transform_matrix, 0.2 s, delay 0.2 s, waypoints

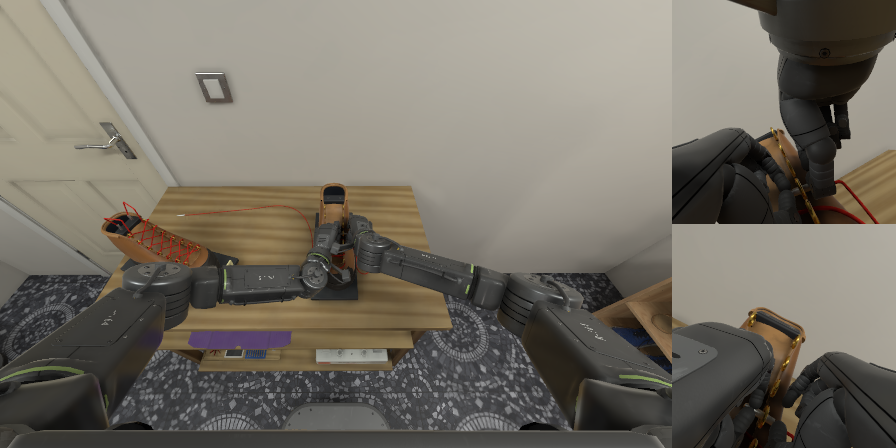R 586 -35 127, 35 26 -90, 94 -11 33, 8, tips 15 26 91, 14 55 93, 5 37 62, -8 33 55, -18 32 50. L 586 -9 126, 65 -34 -68, -72 0 -69, 0, tips 14 -32 90, 16 -44 92, 6 -38 54, -9 -35 49, -18 -34 44. Base. Head 0 50. Camera 132 0 713, 64 0 -77, 0 -100 0
right matrix: 0.013 0.936 0.352 0.586 0.960 -0.111 0.259 -0.035 0.281 0.335 -0.900 0.127; gripper: 0.008; thumb: 0.015 0.026 0.091; index: 0.014 0.055 0.093; middle: 0.005 0.037 0.062; ring: -0.008 0.033 0.055; little: -0.018 0.032 0.050
left matrix: -0.236 -0.720 0.653 0.586 -0.941 0.002 -0.338 -0.009 0.243 -0.694 -0.678 0.126; gripper: 0.000; thumb: 0.014 -0.032 0.090; index: 0.016 -0.044 0.092; middle: 0.006 -0.038 0.054; ring: -0.009 -0.035 0.049; little: -0.018 -0.034 0.044
base: 0.000 0.000 0.000
head: 0.001 0.874

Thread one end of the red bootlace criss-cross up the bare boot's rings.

right matrix: 0.040 0.964 0.263 0.584 0.960 -0.111 0.259 -0.043 0.278 0.242 -0.929 0.140; index: 0.014 0.053 0.092; middle: 0.005 0.037 0.063; ring: -0.008 0.033 0.054; little: -0.018 0.032 0.049
left matrix: -0.178 -0.745 0.643 0.583 -0.964 -0.001 -0.268 0.001 0.200 -0.668 -0.717 0.129; thumb: 0.015 -0.036 0.088; index: 0.017 -0.040 0.090; middle: 0.006 -0.037 0.055; ring: -0.008 -0.034 0.050
head: -0.001 0.873
